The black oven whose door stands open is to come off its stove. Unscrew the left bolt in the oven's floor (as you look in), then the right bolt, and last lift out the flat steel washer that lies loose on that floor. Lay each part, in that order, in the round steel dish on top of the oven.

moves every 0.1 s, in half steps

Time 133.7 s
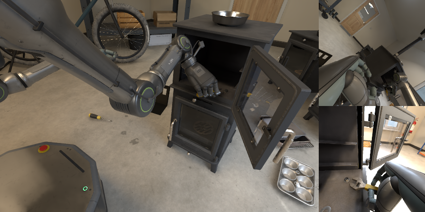C537 R560601412539590520546500411005t521538628i522568630m508554575r488552566l474550560e482567353 L446579452580500440440499420019t520470628i520418630m507449588r488452578l474453571e335590397

hold
hold
R509496504
R519498507500502500500
R528496511
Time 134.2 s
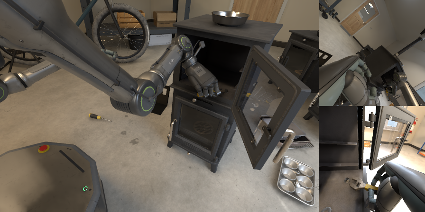C537 R561601412539590520546500411005t521538628i522568630m508554575r488552566l474550560e483567354 L446579452580500440440499420019t520470628i520418630m507449588r488452578l474453571e335590397

R531496509
R531496509
R528498511
R519500507
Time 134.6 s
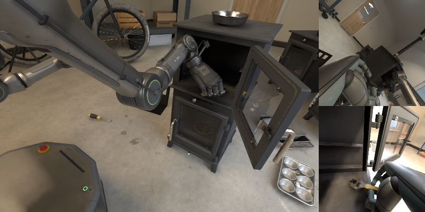C537 R566601414539590520545500411005t521538628i522568630m508554575r488552566l474550560e487563356 L446579452580500440440499420019t520470628i520418630m507449588r488452578l474453571e335590397

R509502504
R504502501
R500502500
hold
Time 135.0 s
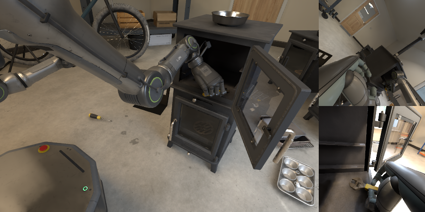C537 R567602415539590520545500411005t521538628i522568630m508554575r488552566l474550560e488562356 L446579452580500440440499420019t520470628i520418630m507449588r488452578l474453571e335590397

hold
R498498499
R497498501500502500500
hold
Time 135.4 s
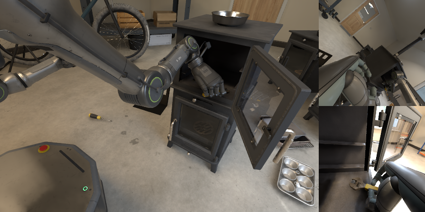C537 R567603415539590519545500411005t521538628i522568630m508554575r488552566l474550560e488562357 L446579452580500440440499420019t520470628i520418630m507449588r488452578l474453571e335590397

R497498501
hold
R497498501
R497498501
R497498501
